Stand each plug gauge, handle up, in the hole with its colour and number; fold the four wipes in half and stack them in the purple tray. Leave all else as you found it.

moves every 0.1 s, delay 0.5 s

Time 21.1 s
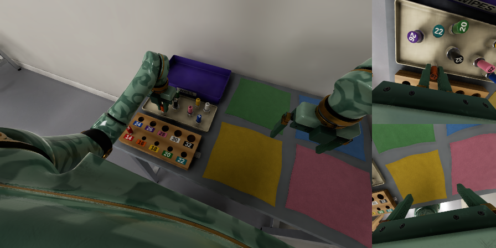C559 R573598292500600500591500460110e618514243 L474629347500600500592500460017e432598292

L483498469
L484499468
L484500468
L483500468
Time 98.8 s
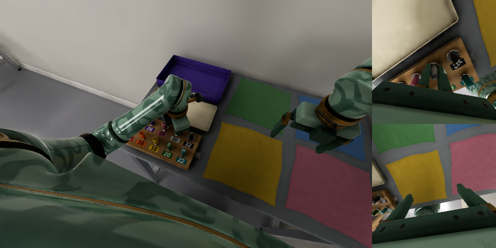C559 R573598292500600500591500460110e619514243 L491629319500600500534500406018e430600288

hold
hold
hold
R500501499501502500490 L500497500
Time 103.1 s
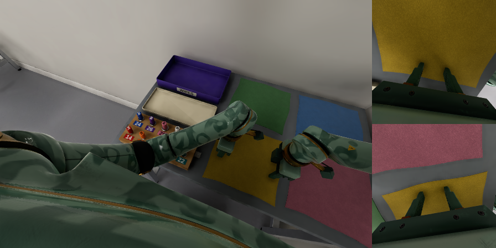C559 R575640286500600500460500409050e620548242 L533639306500600501459501409050e466600283

hold
R500501500
hold
R500501500500500500494 L499502499500500501494
hold
R500501500500500500497
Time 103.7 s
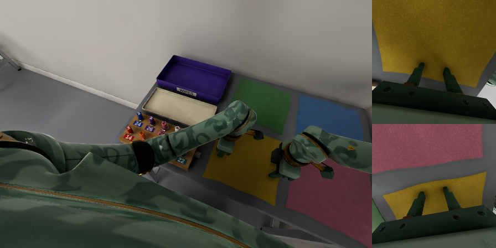C559 R575640285500600500459500409044e620548241 L533639305501600500459500409044e465600282

L499502499499499500497
R500501499500500500496 L499502499499500500493
L500502499500500500500
hold
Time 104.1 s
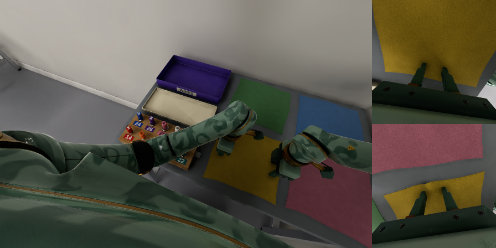C559 R575640285500600500459500409039e620548241 L533639305500600501459501409039e465600282

hold
R500501500500500500494 L499502500499500500494
hold
R500501500500500500497
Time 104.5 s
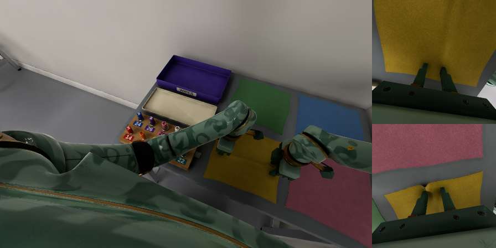C559 R575640285500600500459500409032e620548241 L533639305501600500460501409032e465600282

hold
R500501499500500500496 L499502499500500501494
hold
L499502499500500500497
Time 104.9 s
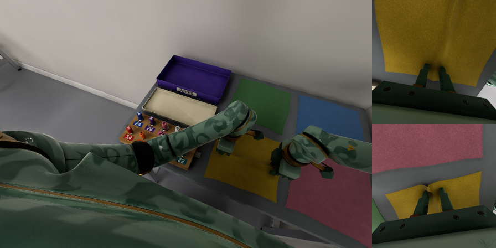C559 R575640286500600500459500409027e620548242 L533639305501600500460500409026e465600282

hold
R500502499500500500494 L499502500499500500496
hold
R500501500500500500497 L500502500500500501497
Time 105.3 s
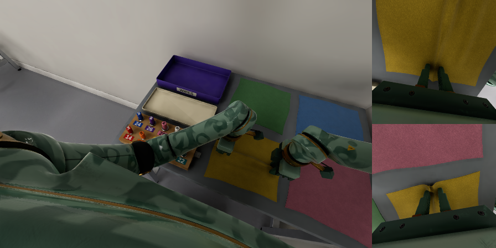C559 R575640285500600500459500409021e620548241 L533639305500600500460500409021e466600282

hold
R501502500500500500494 L499502500500500500494
R501501500500500501494 L499502500500500500494
R501501500500500500495 L499502500500500500495
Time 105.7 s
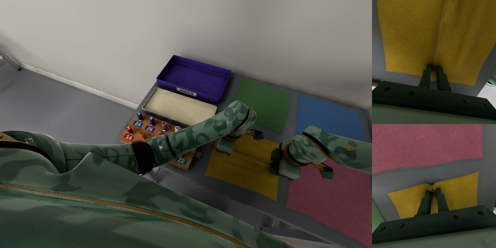C559 R575640286500600500459500409015e620548242 L533639305501600500459500409015e465600282

hold
hold
hold
hold
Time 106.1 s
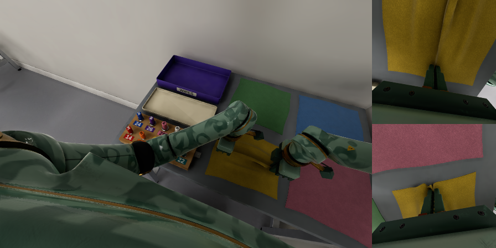C559 R575640286500600500459500409004e620548241 L533639305501600501459501409003e466600282

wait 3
R501499499 L499499500
R501497499 L499497500
R500494500 L500494500
R500491500 L500491500
R500489499 L499489500
R500487499 L499487499
R500486500 L500485500
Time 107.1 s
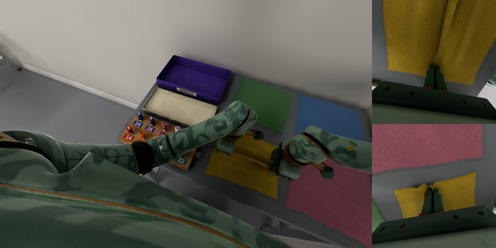C559 R575639285500600500460500409003e620548241 L533639305500600500459500409002e465600282

R500484500 L500484500
R500482500 L499483500
R500481500 L499481500
R499479499 L500479500
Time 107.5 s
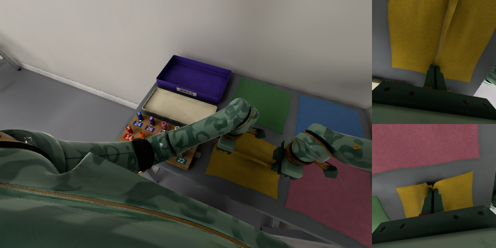C559 R575635285500600500460500409003e621545240 L533635305500600501459501409002e465598285

R499477500 L500477500
R500475500 L499475500
R500473500 L500473500
R500472501 L500471502
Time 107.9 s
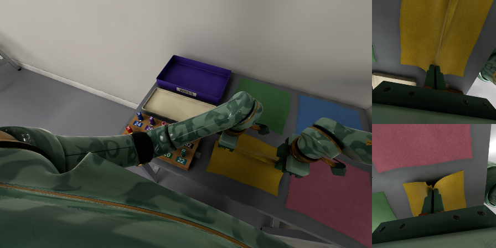C559 R575628285500600500460500408003e622541239 L533628305501600501459501409002e465596290

R500471504 L500471504
R500472508501501500500 L500472508500500500500
R500473511502501499500 L501473513502501499500
R500476516503502498500e497484506 L501476519504501498500
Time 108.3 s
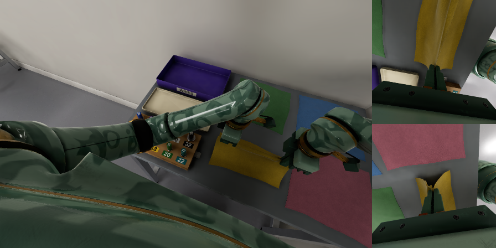C559 R575618285500600500460500408003e623535238 L533618305500600501459501409002e466590299

R500480521505502497500 L502480524505502497500
R500486524506503496500 L502485528505503496500
R500490526506503496500 L502490531506503496500
R501493527505502497500 L502494531506502497500e497497504
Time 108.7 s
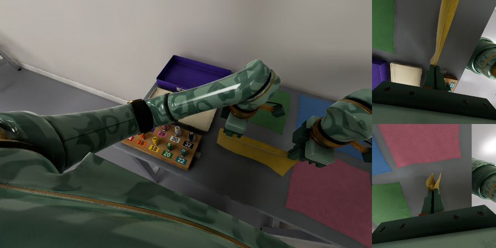C559 R575606288501600501459501409003e624529238 L533606308501600501459501409002e467580309

R501495528506502497500 L502496532506502497500
R501497528506503497500 L502497532506502497500
R500498527506503496500 L502498532506503497500
R500497527506502496500 L502498531506503497500
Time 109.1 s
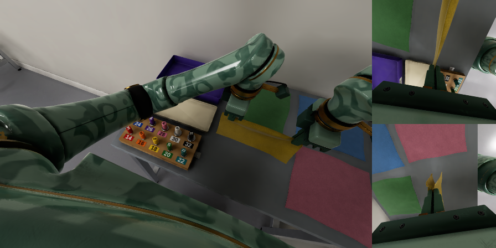C559 R575599297505600508456510411003e621525243 L534598318506600508456509411002e466576312

R501497528506502496500 L502498532506502496500e504507493
R501497528506503497500 L502497532507502496500e508509489
R501498527506503497500 L502498531507503497500e510507489
R501498527506502496500 L502498531507503497500e512505489
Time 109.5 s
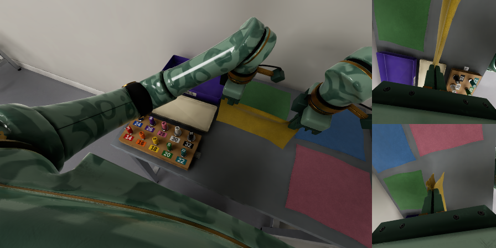C559 R575597309510598515453518413003e617524249 L535596332510598515454518413002e466576312

R501498528506502496500 L502498532507502497500e515505488
R500498528506503496500 L501498532506502497500e515503489
R500497527506503496500 L502498531506502497500
R501497526506502497500 L502498530507502497500
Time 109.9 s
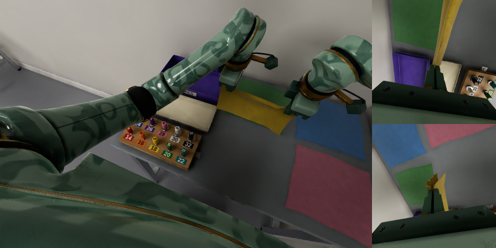C559 R576596321515596522451527417003e612525255 L536595346516596523452528417002e469578309

R501497525506502497500 L502497529507502497500
R501498523506502497500 L502497527506502497500
R501498522505502497500 L501498526505502497500
R501498520504502497500 L501498523505502497500
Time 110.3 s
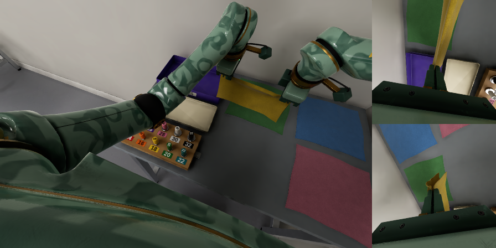C559 R576595333521593529450536421003e606525262 L537595359521593529450536421002e475578305

R501498518504502497500 L501497521505501498500
R501499516504502497500 L501498519504501498500
R501499514504501498500 L501498517504501498500
R501498513503501498500 L501498516504501498500
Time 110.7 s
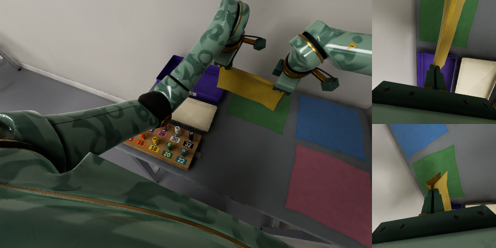C559 R576594344526590536449544426003e601527266 L539594372526590535449544426002e478576306

R500498511502501498500 L500498513503501499500
R500499509502501498500 L500499511502501499500
R501499508502501499500 L500499510502501499500
R502499506502501499500 L500499508
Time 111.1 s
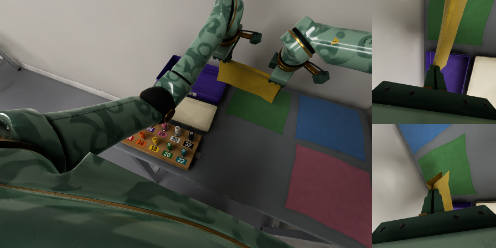C559 R576594352530587540449550430003e596528270 L539593380530587539449550430002e480573307

R501500504 L500498506502500500500
hold
hold
hold
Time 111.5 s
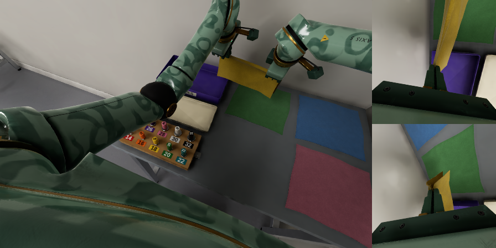C559 R576593357532585542449553432003e593529272 L540593386533585542449553432002e480570309

hold
L499500500
hold
hold
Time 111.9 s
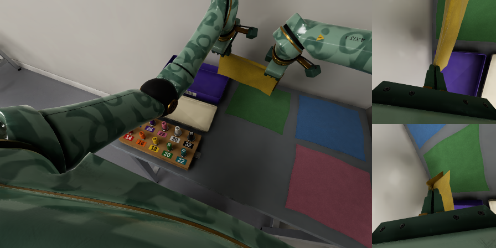C559 R576593359533584543449554433003e592529273 L540593388533584543449554433002e481569309

hold
hold
hold
hold
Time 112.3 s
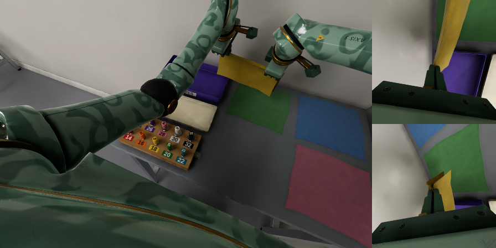C559 R576593359533584543449554433003e592529273 L540593388533584543449554433002e481569309

hold
hold
hold
B500500501
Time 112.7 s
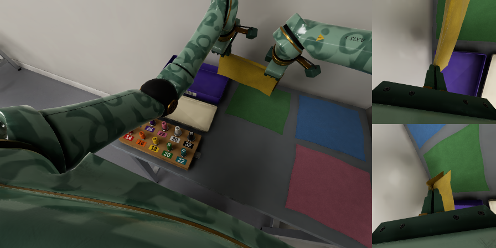C559 R576593359533584543449554433003e592529273 L540593388533584543449554433002e481569309

B502501504
B506503509
R500500500 B510505514
B513507520
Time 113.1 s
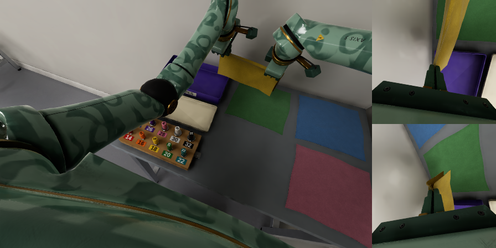C559 R576593359533584543449554433003e592529273 L540593388533584543449554433002e481569309

B516509525
B518510528
B519511530
B521511532
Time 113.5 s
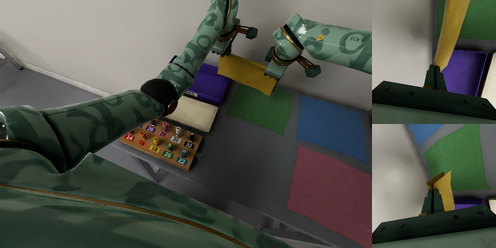C559 R576593359533584543449554433003e591529274 L540593388533584543449554434002e480569310

B521511532
B520511531
B518510528
B516509525
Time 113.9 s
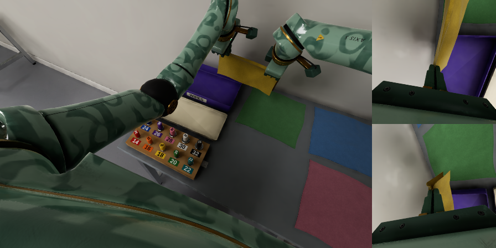C559 R576593359533584543449554433003e591529275 L540593388533584543449554434002e479569310

B513507520
B509505514
B505503509
hold
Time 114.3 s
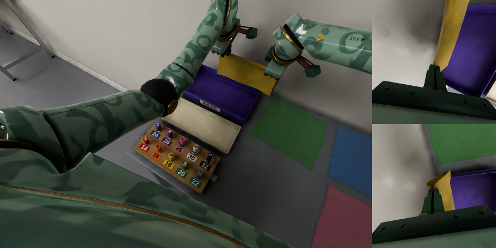C559 R576593359533584543449554433003e591529274 L540593388533584543449554433002e480569310

hold
hold
hold
hold
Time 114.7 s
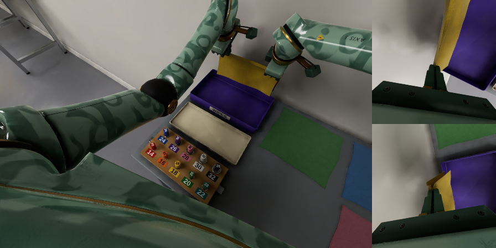C559 R576593359533584543449554433003e592529273 L540593388533584543449554433002e480569309

hold
R500499499 L500499499
hold
hold
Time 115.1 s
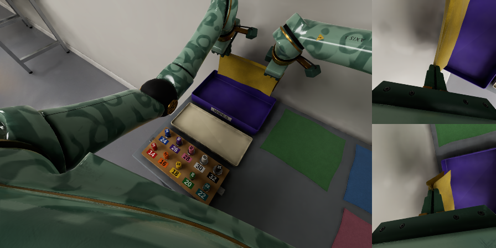C559 R576593359533584543449554433003e592529273 L540593388533584543449554434002e481569309

hold
hold
hold
hold
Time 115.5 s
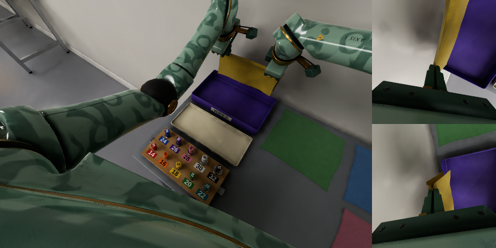C559 R576593359533584543449554433003e592529273 L540593388533584543449554434002e481569309

hold
hold
hold
hold
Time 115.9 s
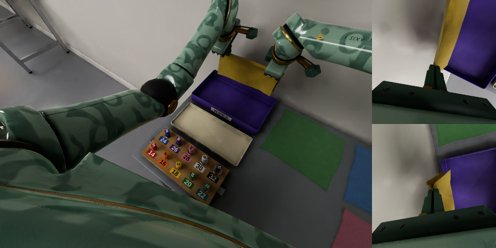C559 R576593359533584543449554433003e592529273 L540593388533584543449554434002e481569309

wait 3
R500501500 L499501500
R500503500 L500503500
R501505500 L500505501
R502506500 L501506501
R502509500 L501509501500500500500
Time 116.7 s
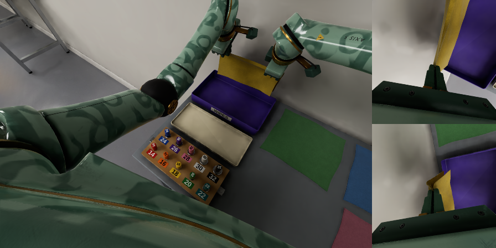C559 R576593359533584543449554433003e592529273 L540593388533584543449554434002e481569309

R502511501500500500500 L501511501
R502512501 L502512501
R502513501499500500500 L502513502500500501500
R503514501 L502514501499500501500
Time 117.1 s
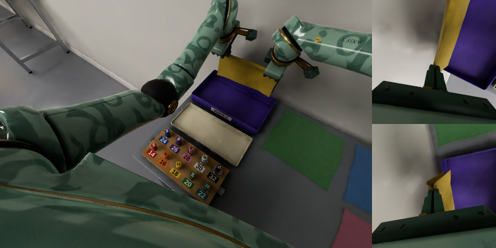C559 R576595359533584543449554433003e591531273 L541595389533584543449554433002e481569309

R502515501499500501500 L502514501
R501515500 L500515500
R500514498 L499514499500500500500
R498513496500500500500 L497513496499500501500
